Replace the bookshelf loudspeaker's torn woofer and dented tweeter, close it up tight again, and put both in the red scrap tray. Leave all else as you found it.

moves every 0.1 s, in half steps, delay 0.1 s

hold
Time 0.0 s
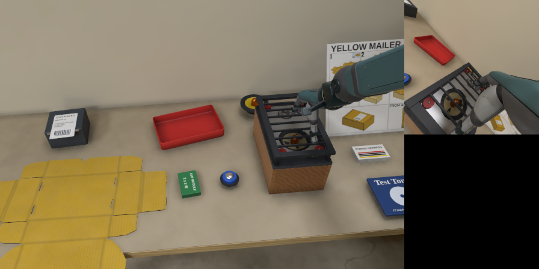C543 R566661426500600500480500598096t515488623i523605624m506606625e589554330

hold
Ri501500500
Ri502500500m501500500
Rm502500500
Rm502500500
hold
Ri501500500
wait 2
R500496500
R500486500e500486500
R500474500e501472502
R500462500e500460500
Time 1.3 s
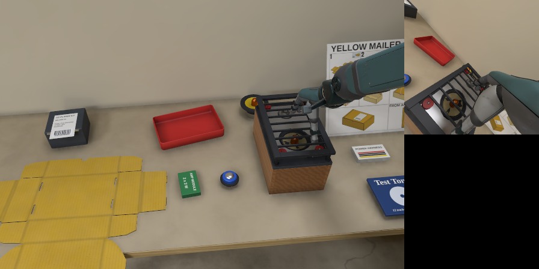C543 R566660426500600500480500598096t515488623i524605624m506606625e589553330

R500452500e500458496
R500448500e501456493
R500454500e501458497
R500458500e500458500
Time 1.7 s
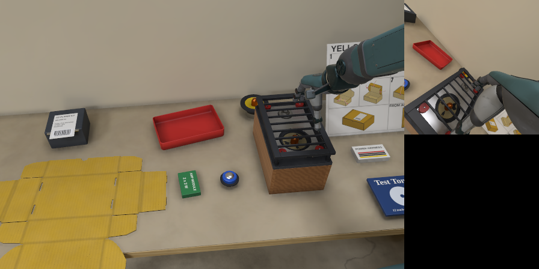C543 R566650426500600500480500598096t515488623i524605624m506606625e589545329

R500460500e500458500
R500460500e500458500
R500460500e500458500
R500460500e500458500
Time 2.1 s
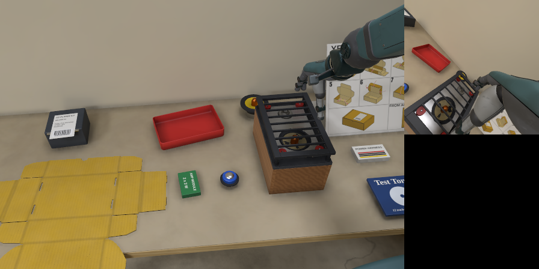C543 R566640426500600500480500598096t515488623i524605624m506606625e589536329

R500458500e500458500
R500458500e500458500
R500460500e500458500
R500460500e500458500
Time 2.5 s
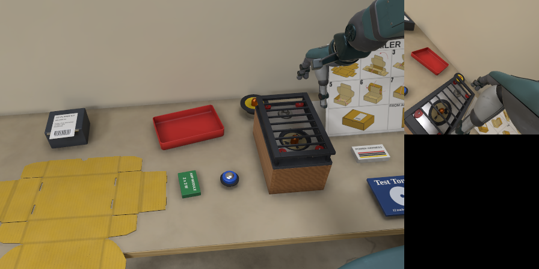C543 R566631426500600500480500598096t515488623i524605624m506606625e589527329

R500462500e499460503
R500470500e499462507
R500484500e499476507
hold
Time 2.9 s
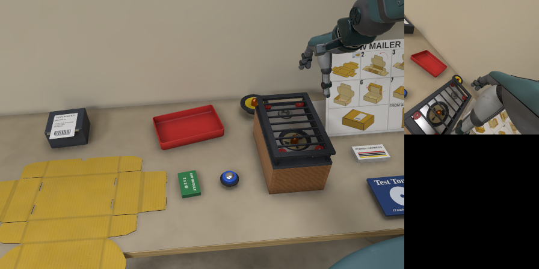C543 R566624426500600500480500598096t515488623i524605624m506606625e589518330

hold
hold
hold
hold
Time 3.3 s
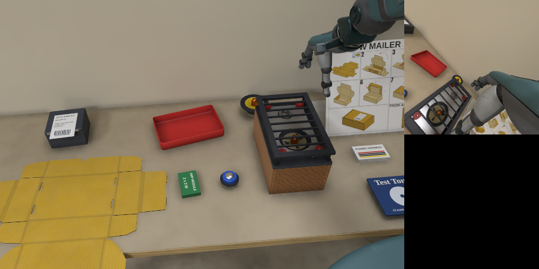C543 R566624426500600500480500598096t515488623i524605624m506606625e589517330

B501500504
B503500513
R500500500 B506500527
B509500540
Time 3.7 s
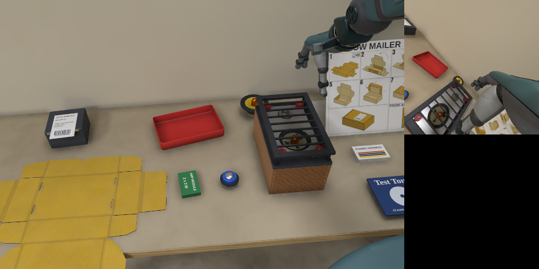C543 R562624426500600500478500597096t515488623i524605624m506606625e588517331

R498500501 B512501551
B514501561
B515501569
R498500499 B516501573
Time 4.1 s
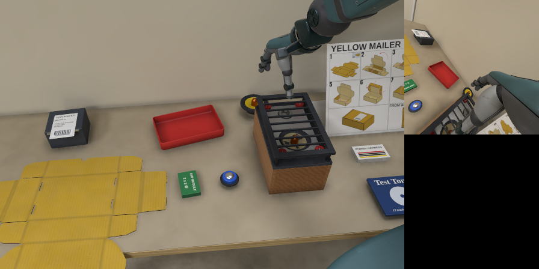C543 R539624424500600500462500593096t515488623i524605624m506606625e581517333

B517501575
B518501576
B517501575
B516501571
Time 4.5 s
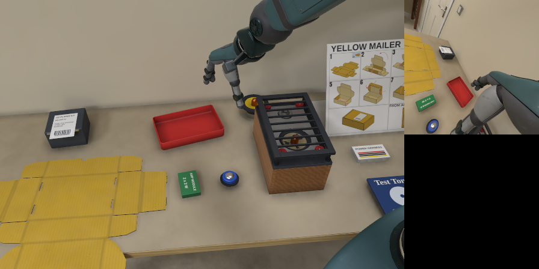C543 R508624414500600500442500582096t515488623i524605624m506606625e569517335

B514501563
B513501554
R502500500 B510501543
R502500502 B507500531
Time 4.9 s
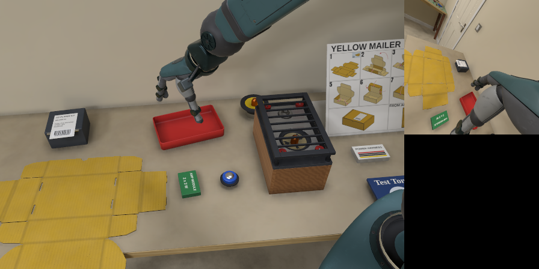C543 R485624401500600500428500570096t515488623i524605624m506606625e558517335

B504500518
hold
R502500500
hold
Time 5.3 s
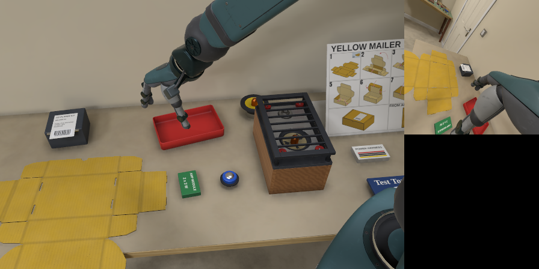C543 R479624398500600500425500566096t515488623i524605624m506606625e555517335

hold
hold
R513498514500504500500t500503501i500496501m500497500
R528498530500510500500t500511501i500485501m500488500
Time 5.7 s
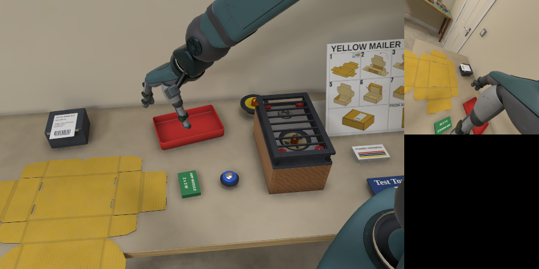C543 R480624398500600500426500567096t515488623i524605624m506606625e555517335

R548512549500516500500t500511501m500488500
R564530565500520500500t500511500i500494500m500488500
R575542570500524500500t500504500i500498500m500495500
R582546570500524500500t500501500m500499500
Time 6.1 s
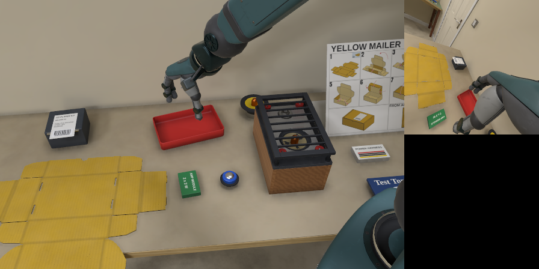C543 R491628409500600500435500576076t515501624i524592626m506592625e556517338

R585544564502524500500t500509501i500493500m500496500
R588544561502524500500t500501500i500501500m500499500
R591544558502524500500t500512500i500496500m500494499
R593544556500524498500t500498500i500502500m500501500
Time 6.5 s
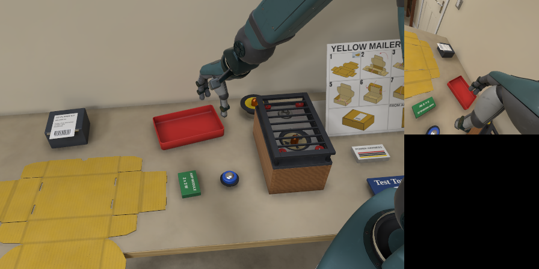C543 R506636420499600500447500585068t515506625i524588626m506590625e557520346

R597544551500524498500
R598544547502524500500
R599544541502524500500t500497499
R602546538500524498500
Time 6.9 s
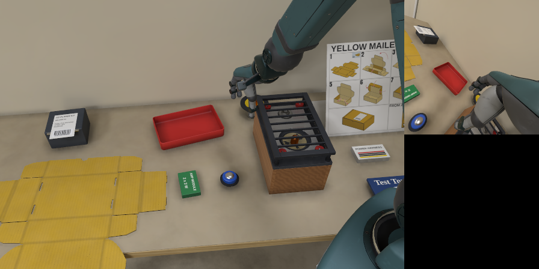C543 R528647431499600500465499594071t515504625i524590626m506590625e560523355

R603544532500522498500
R604544528502524499500
R603544524502524500500
R597546518500522500500
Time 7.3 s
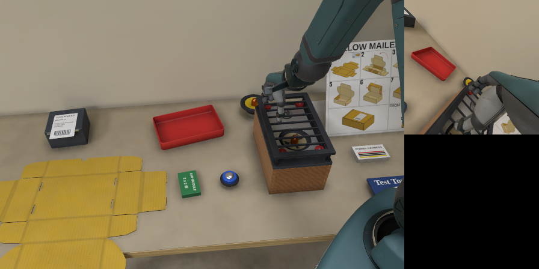C543 R549657438499600501482499598072t515503624i524590626m506590625e565528364

R573542512500516498500
R548536506500510498500
R524520502
R508506502
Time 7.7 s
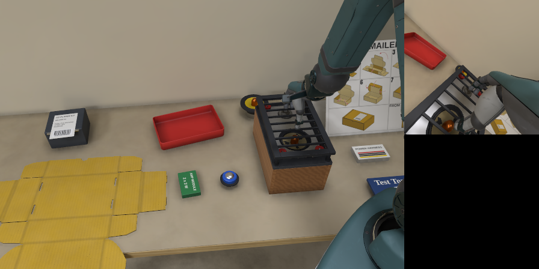C543 R561664440499600501492499600072t515503624i524590626m506590625e571533372

hold
hold
R500500498500500500500
hold
R500500500
